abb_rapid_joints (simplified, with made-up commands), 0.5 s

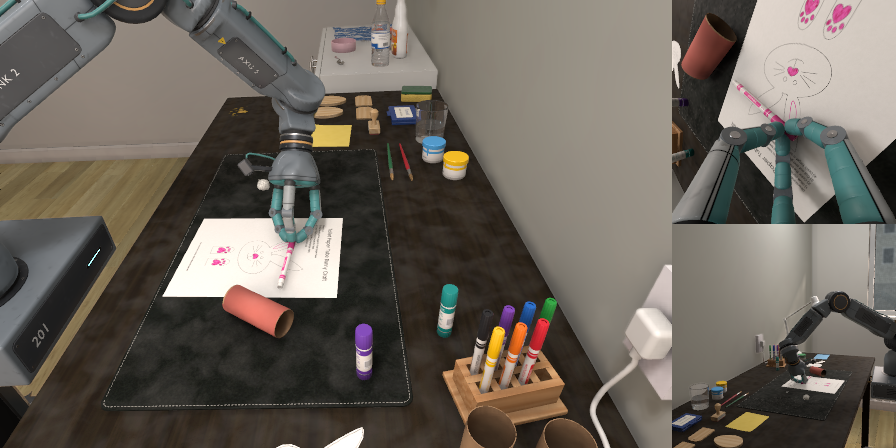R joints -31 54 84 -52 82 -58, 529 154 22, -9 -58 -81, 10 80 -59, 4, tips 0 -8 144, 11 4 145, -10 4 146. Torso joints 419. Camera 616 -456 480, -1 81 -58, 100 -2 -5
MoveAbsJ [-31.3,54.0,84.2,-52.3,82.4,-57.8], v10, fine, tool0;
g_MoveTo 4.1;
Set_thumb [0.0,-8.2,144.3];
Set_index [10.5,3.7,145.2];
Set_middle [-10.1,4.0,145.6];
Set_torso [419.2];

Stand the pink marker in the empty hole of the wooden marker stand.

MoveAbsJ [-36.8,49.4,99.1,-64.8,67.6,-22.5], v150, fine, tool0;
g_MoveTo 0.0;
Set_thumb [0.0,-8.3,144.5];
Set_index [5.2,2.6,143.0];
Set_middle [-5.1,3.4,143.4];
